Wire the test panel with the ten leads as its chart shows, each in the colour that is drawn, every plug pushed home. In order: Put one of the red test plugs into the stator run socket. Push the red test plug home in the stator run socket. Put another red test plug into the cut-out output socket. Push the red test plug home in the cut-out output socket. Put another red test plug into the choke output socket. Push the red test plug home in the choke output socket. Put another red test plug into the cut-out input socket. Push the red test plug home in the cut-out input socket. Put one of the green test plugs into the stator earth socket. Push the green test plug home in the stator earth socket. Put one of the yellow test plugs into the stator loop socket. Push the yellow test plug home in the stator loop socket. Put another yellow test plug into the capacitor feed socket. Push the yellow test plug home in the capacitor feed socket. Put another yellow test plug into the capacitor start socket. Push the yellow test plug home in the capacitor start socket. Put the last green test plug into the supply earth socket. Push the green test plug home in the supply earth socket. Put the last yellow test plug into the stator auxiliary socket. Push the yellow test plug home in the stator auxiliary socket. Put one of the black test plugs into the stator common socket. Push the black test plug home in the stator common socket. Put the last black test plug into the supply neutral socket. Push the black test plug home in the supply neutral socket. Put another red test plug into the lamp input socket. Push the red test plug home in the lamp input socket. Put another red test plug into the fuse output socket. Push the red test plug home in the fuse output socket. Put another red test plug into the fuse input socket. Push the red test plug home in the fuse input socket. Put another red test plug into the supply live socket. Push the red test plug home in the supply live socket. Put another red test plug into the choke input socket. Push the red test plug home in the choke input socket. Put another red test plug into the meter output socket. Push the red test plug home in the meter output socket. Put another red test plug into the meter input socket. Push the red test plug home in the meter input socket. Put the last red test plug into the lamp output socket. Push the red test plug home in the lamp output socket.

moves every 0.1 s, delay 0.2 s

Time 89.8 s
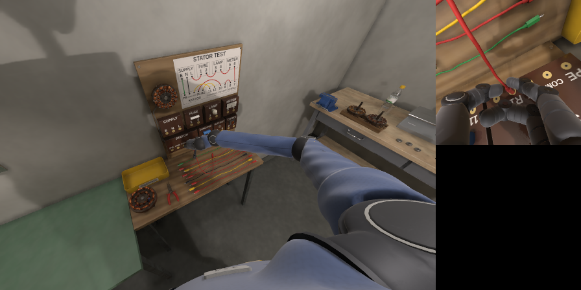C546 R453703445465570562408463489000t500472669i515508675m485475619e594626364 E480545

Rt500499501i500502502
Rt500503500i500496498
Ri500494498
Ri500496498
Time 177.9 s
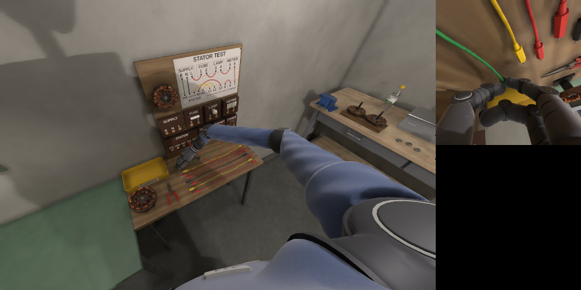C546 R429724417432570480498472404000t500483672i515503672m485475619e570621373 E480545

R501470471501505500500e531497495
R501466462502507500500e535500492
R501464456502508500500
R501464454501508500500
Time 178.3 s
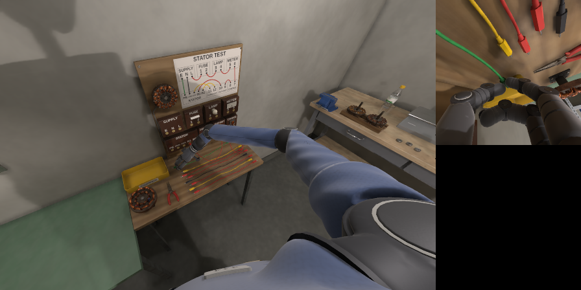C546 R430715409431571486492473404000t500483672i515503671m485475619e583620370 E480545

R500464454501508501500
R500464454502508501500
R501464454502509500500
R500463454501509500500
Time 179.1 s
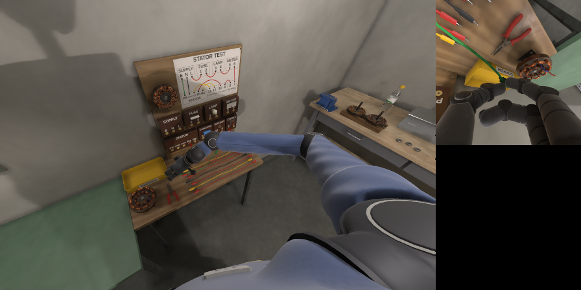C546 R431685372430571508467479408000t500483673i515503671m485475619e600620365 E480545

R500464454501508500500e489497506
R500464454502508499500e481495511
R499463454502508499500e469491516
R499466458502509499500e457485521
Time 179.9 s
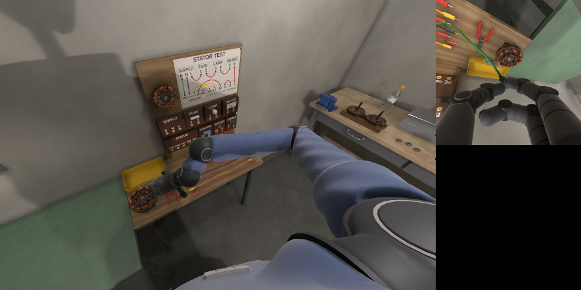C546 R432659341435570529445483418000t500482673i515502670m485475619e581616374 E480545

R499529545503515497500
R500531546503515497500e500509496
R498531545503515497500e497509497
R498531546503515498500e497509494
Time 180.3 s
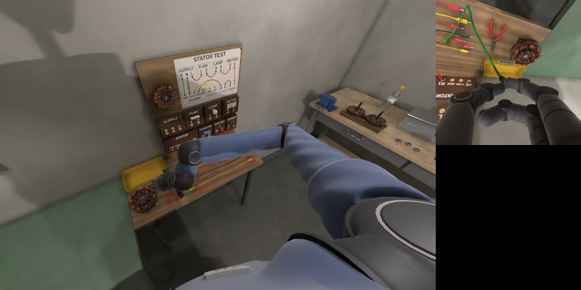C546 R433666354445570545429488431000t500482673i515502670m485475619e574616375 E480545

R498531545503515498500e494509494
R499530546502515497500e490509496
R499530545502515497500e487510496
R499531546502515497500e486509497
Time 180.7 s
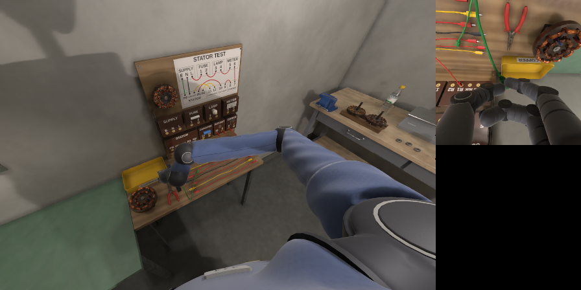C546 R432681376460570559414493450000t500482673i515502670m485475619e570622373 E480545

R498531546502515497500e482509497
R498530546502515497500e479507498
R497528545502514497500e477504499
R495524544502513497500e475500501
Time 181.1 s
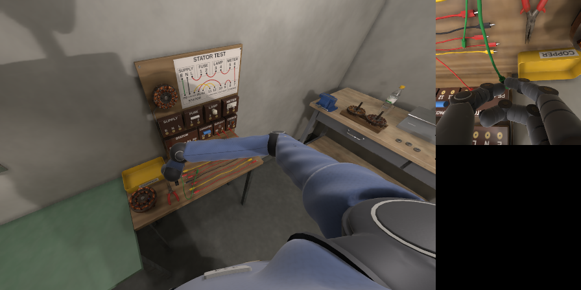C546 R432692393474570566406497467000t500482673i515502670m485475619e564626371 E480545

R491517539502511498500e474497503
R490511534501508499500e476494504
R490505526501505499500e480492505
R491502519501503499500e484491505
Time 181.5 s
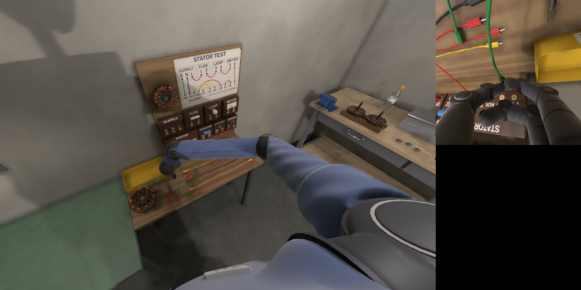C546 R431703412490569571401501485000t500482673i515502670m485475619e554628370 E480545

R494499510e492492504
Re498495502
R500499499500500500500
hold
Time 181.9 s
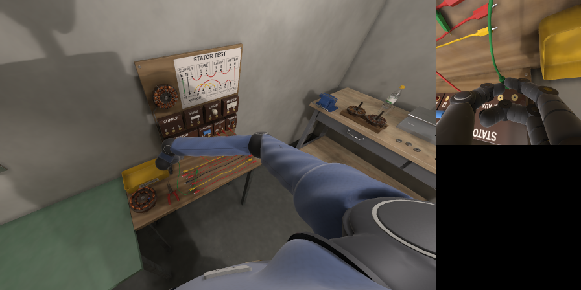C546 R428705421494569572400502490000t500482673i515502670m485475619e548626371 E480545

hold
R499498498
hold
hold
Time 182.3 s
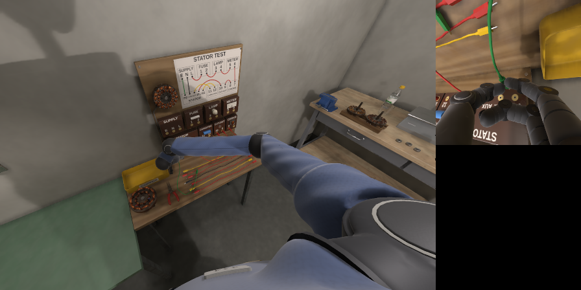C546 R428705421494569572400502490000t500482673i515502670m485475619e548626371 E480545

R497496501498500499500
R496494503495500497500
R494491505492501496500
R493491506491501495500e474513490
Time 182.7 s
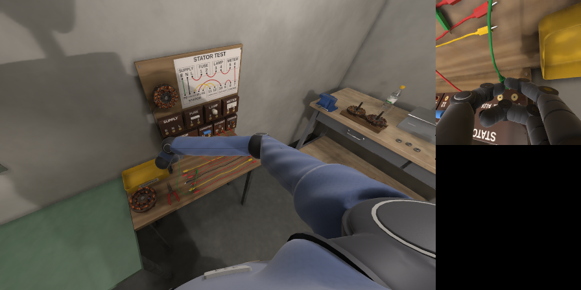C546 R427704422495571570401503490000t500482673i515502670m485475619e546629370 E480545

R493490507492501495500
R494491506493501495500
R495494505495501496500
R495495506497501498500
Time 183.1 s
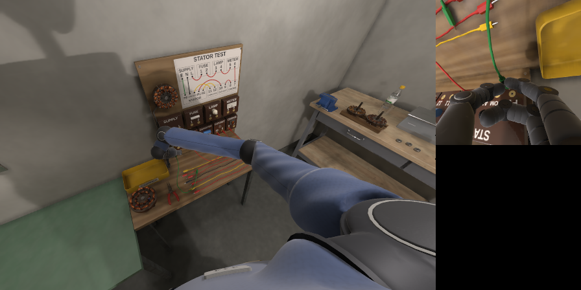C546 R425701424500579562401507490000t500482673i515502670m485475619e539632366 E480545

hold
R498497500500500499500
hold
hold
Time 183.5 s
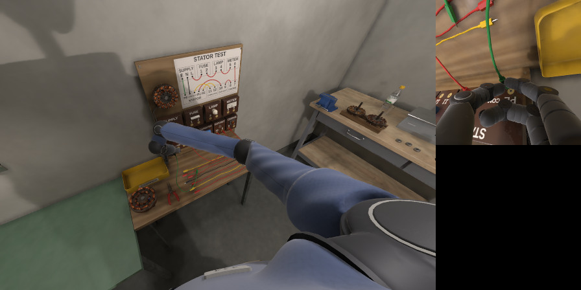C546 R424700426502581558401510490000t500482673i515502670m485475619e532632366 E480545

R500499498
hold
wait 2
R498498501499501500500
R497498503499502500500
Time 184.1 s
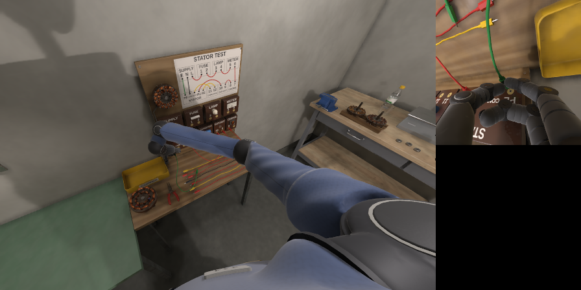C546 R424700426503581558401510490000t500482673i515502670m485475619e532632366 E480545

R497498503
R497498502
R498497502
R498497502
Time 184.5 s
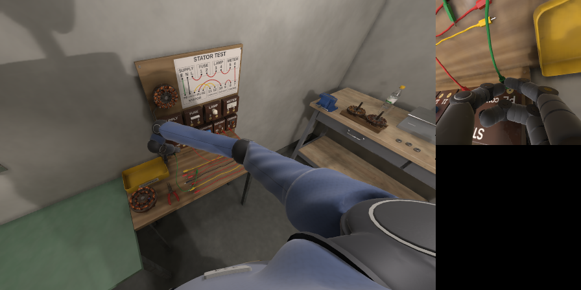C546 R423700428503582557401510492000t500482673i515502670m485475619e530631366 E480545

R498498502
R497498501
hold
hold
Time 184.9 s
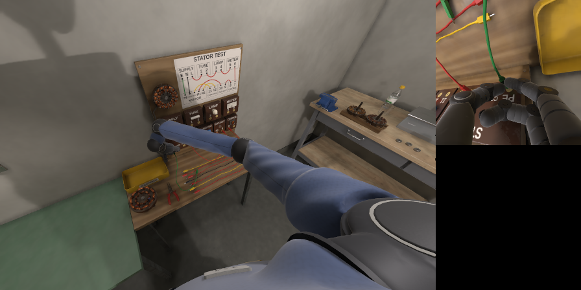C546 R422700429504582557401510492000t500482673i515501670m485475619e529630366 E480545

R499498500
hold
hold
hold
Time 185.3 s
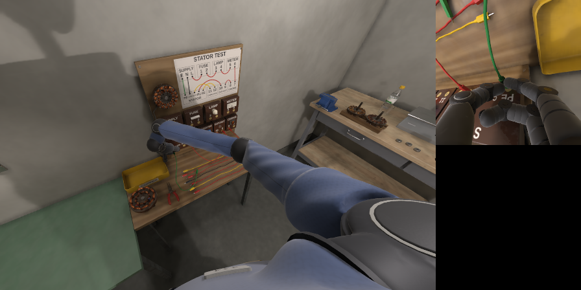C546 R422700430504582557401510492000t500482673i515500669m485475619e529630367 E480545

Rt500487500i500514507
Rt500488499i500519508
Rt500488499
Rt500495498i500511506
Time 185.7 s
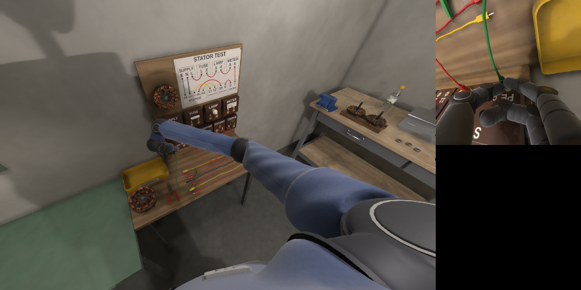C546 R422700430504582557401510492000t500477673i515504672m485475619e529630367 E480545

Rt500503497i500501502
R500498498t500506498i500497501
Rt500506498i500496499
Ri500497499
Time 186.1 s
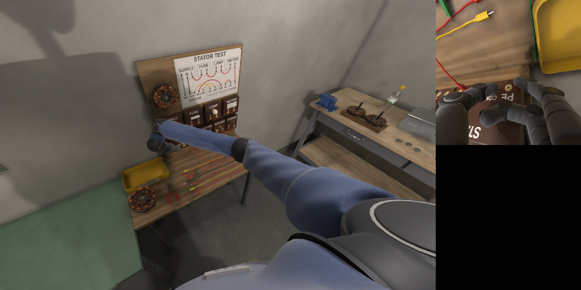C546 R422700430503582557401510492005t500470671i515519679m485475619e529630367 E480545

hold
hold
R501497496502500500500
R502496494504499502500
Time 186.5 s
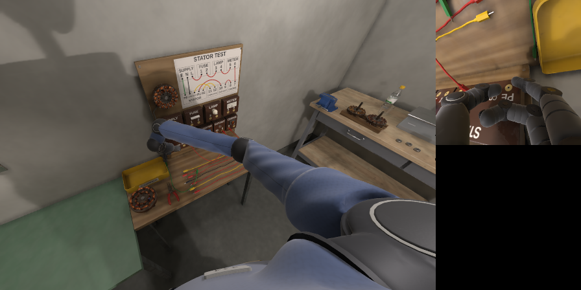C546 R422700430503582557401510492000t500476669i515515678m485475619e529630367 E480545

R504498493506498504500
R506500493509498505500
R507502492510497505500
R507503491510496506500
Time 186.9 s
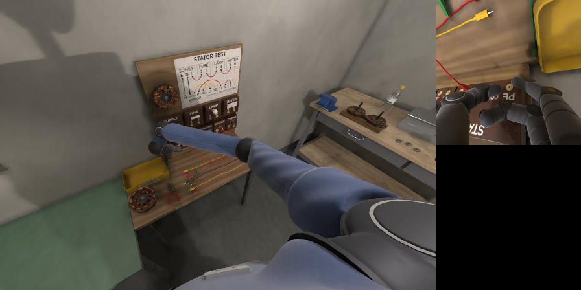C546 R423700428500578563401507491000t500476669i515515678m485475619e534630367 E480545

R505502493509497505500
R505503494507497504500
R504504496505498503500
R505506499503499502500
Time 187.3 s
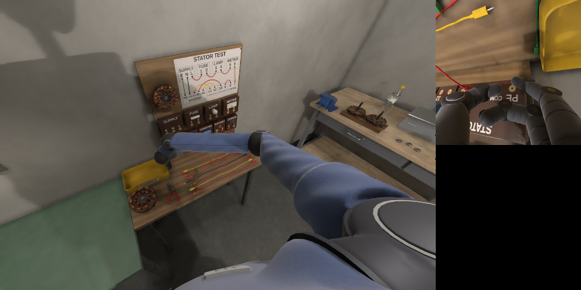C546 R425701426493568573401502488000t500476669i515515678m485475619e547624372 E480545

R502504498
R500500499500499501500
hold
R500498499
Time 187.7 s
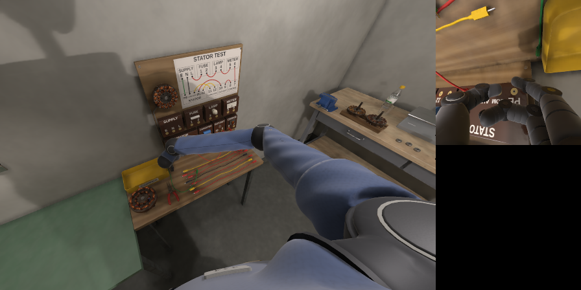C546 R427703426490565575401500487000t500476669i515515678m485475619e550619376 E480545

hold
hold
hold
R500492491
R501484483500501500500
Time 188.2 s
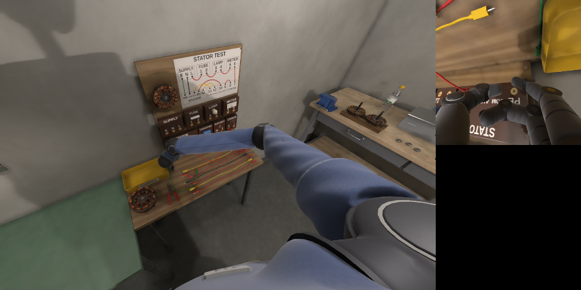C546 R427703426489565575401499486000t500476669i515515678m485475619e551618376 E480545

R507482472499503501500
R514485466499506503500e511542474
R526495468498510506500e519547468
R536504476498514508500e527545465
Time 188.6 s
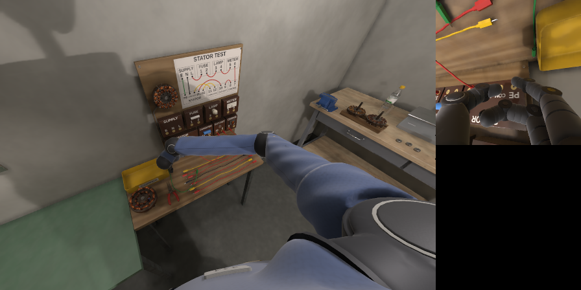C546 R429698418490566574401498489000t500476669i515515678m485475619e554625372 E480545

R545514486498516509500e535533471
R547518495499517510500e538514482
R544524500499516509500e537500494
R539528501499515509500e531492500
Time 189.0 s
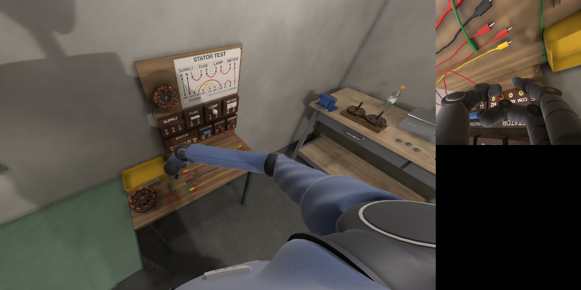C546 R447702410497568573402484511000t500476669i515515678m485475619e569646356 E480545

R528530501499512507500e521487507
R517529500499509506500e511485510
R508525499499506504500
R503519499499504503500
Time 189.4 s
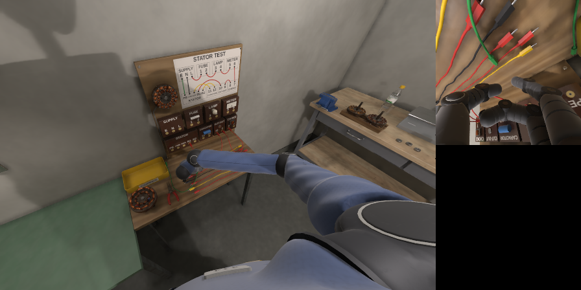C546 R460714411503570572408474529000t500476669i515515678m485475619e578642357 E480545

R501511499
hold
R499498499500500500500
R499498498
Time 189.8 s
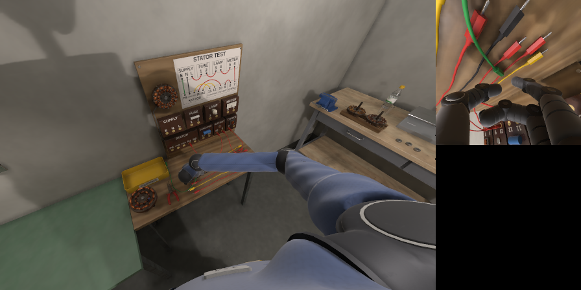C546 R461720411504570571410472533000t500476669i515515678m485475619e578640359 E480545

hold
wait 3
R499498499
hold
hold
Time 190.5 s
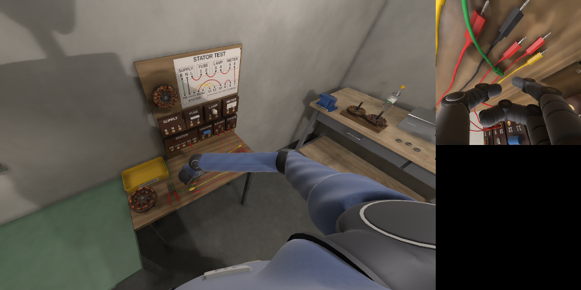C546 R461720411504570571410472533000t500476669i515515678m485475619e578640359 E480545

Rt500492501i500491497
Rt500487502i500485493
Ri500486493
Ri500490494
hold
Ri500498498
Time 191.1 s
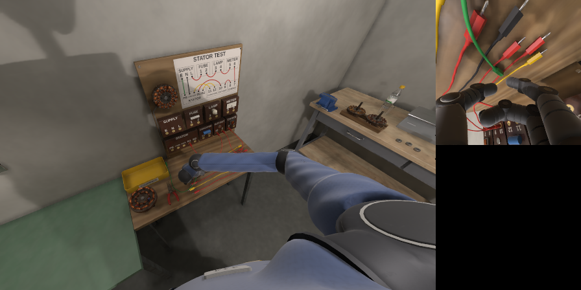C546 R461720411504570571410472533001t500464671i515501672m485475619e578640359 E480545

hold
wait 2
R499502498497500500500
R499505498494501500500
R500509497492501499500
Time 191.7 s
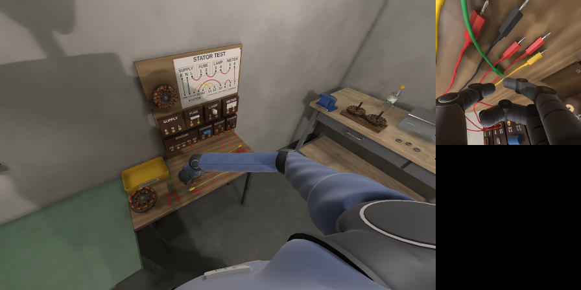C546 R461720411504570571410472533001t500463671i515498669m485475619e578640359 E480545

R501510498492501499500
R502511498
R500510498498500500500
hold
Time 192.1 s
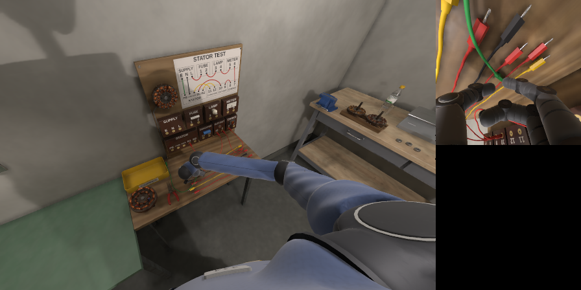C546 R461725410505578562410476537001t500463671i515498669m485475619e576652349 E480545

hold
R499500499
hold
hold
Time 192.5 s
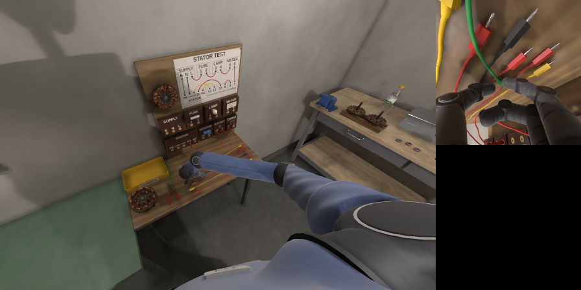C546 R462727410505579562410477537000t500464670i515498669m485475619e576652349 E480545

Rt500498500
Rt500520498
Rt500519499
Rt500519499
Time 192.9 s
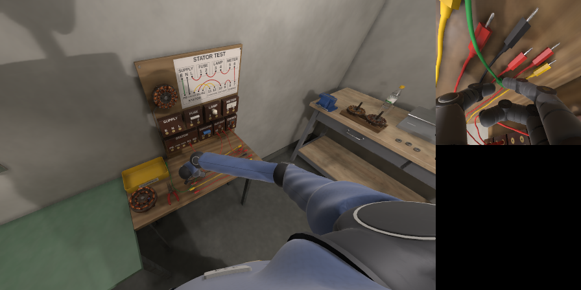C546 R462727410505579562410477537000t500463670i515498669m485475619e576652349 E480545

Rt500520496
Rt500522492i500496498
R500498498t500523490i500490495
Rt500523490i500484492
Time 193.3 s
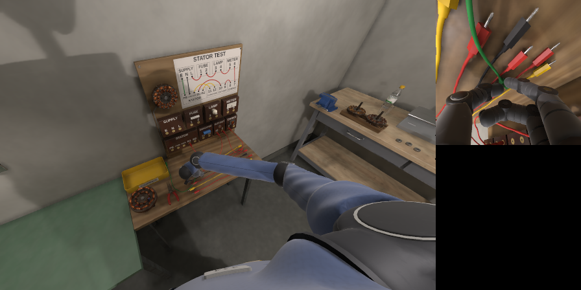C546 R462727410505579562410477537000t500482671i515503671m485475619e576651349 E480545

Rt500523489i500483490
Rt500521490
hold
hold
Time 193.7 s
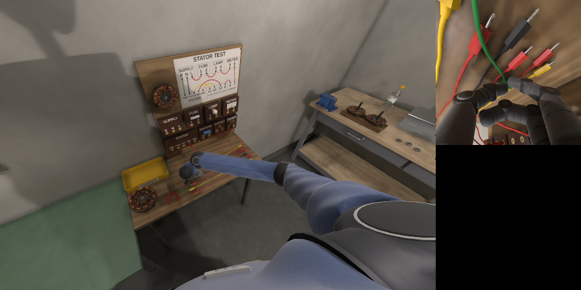C546 R462727410505579562410476537000t500488672i515508673m485475619e576651349 E480545

R499497499
hold
R499496498
hold
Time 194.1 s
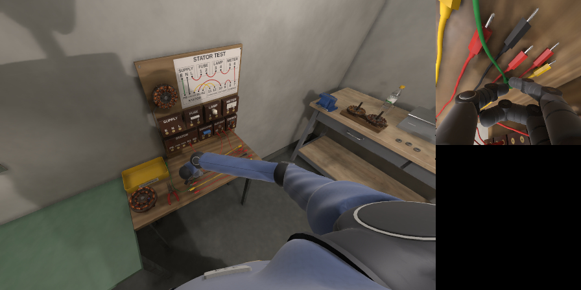C546 R462727410505579562410477537000t500490673i515510673m485475619e576651349 E480545

R499496499
R500496499
R500494499
R500492499
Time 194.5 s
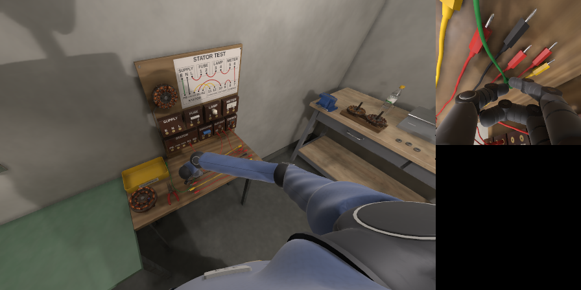C546 R461726410505579562410476537000t500490673i515510673m485475619e576652348 E480545

hold
hold
R499498499
hold
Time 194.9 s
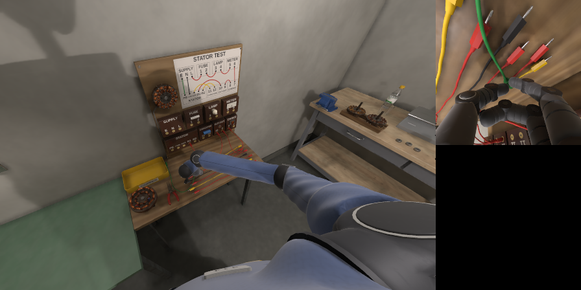C546 R462724410505579561410476537000t500490673i515510673m485475619e576653347 E480545

R501497499
R508490500501499501500
R516482502501498502500
R529477506501497503500e539478509
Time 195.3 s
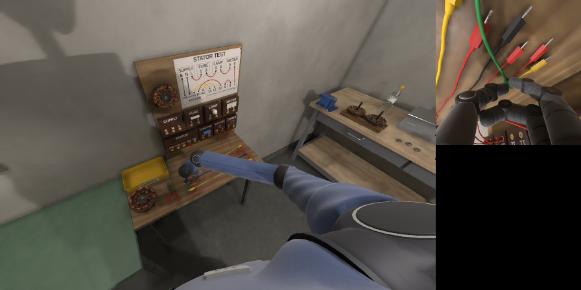C546 R462724410505579562410477537000t500490673i515510673m485475619e576654347 E480545

R540475508501496504500
R546472510502495505500
R547473510502495506500
R548472511501495506500
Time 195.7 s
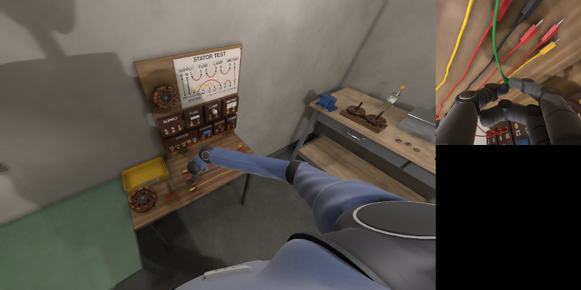C546 R475714413498577563410471532000t500490673i515510673m485475619e599641351 E480545

R548471510501495506500e567448498
R548471509501494506500e566448492
R548471511502494506500e563451485
R548472511502494506500e560455479
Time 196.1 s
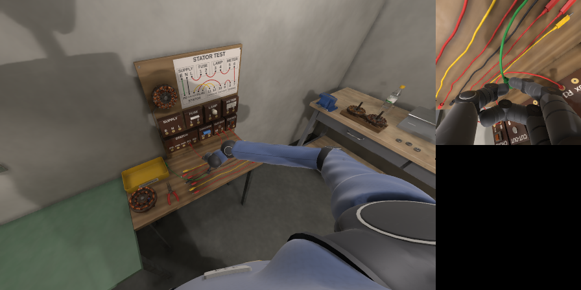C546 R495703418487575565411463525000t500490673i515510673m485475619e625621351 E480545

R548471511502494506500e557455475
R549471511502495506500
R548471510502495506500
R547471507502494506500
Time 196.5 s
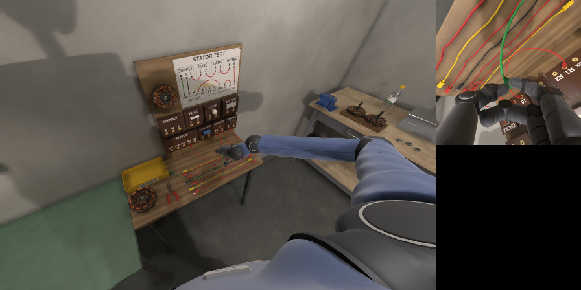C546 R514692423477572565412456517000t500490673i515510673m485475619e648602341 E480545

R545469503502493507500
R536466490501493507500
R524464474501494507500
R506468461501494506500
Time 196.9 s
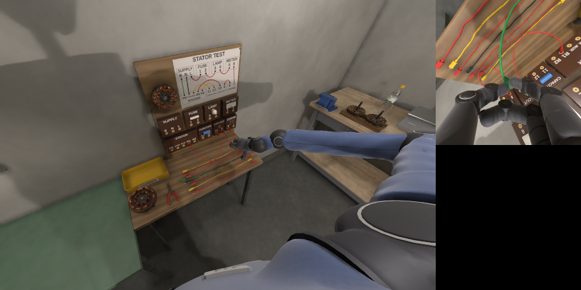C546 R533680425465568565415448509000t500490673i515510673m485475619e665585327 E480545

R493473455501495505500
R484477452500496505500
R481479452500496504500
R480480451500496504500
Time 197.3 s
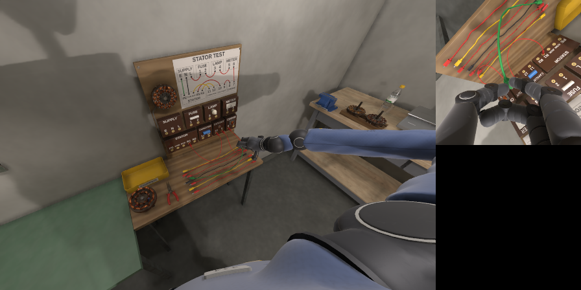C546 R535667409455564562419441503000t500490673i515510673m485475619e673575318 E480545

R481479451500496504500
R481479451500496504500
R479481451500496504500
R474486456500496504500
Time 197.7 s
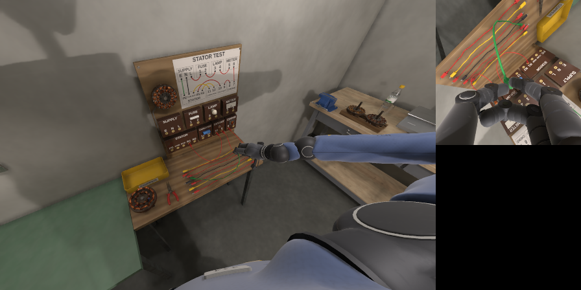C546 R527658389449562560423437499000t500490673i515510673m485475619e676571314 E480545

R468495464499496503500
R462511483498496502500e486528519
R457523500498496502500e476539527
R455530510498497501500e472543530
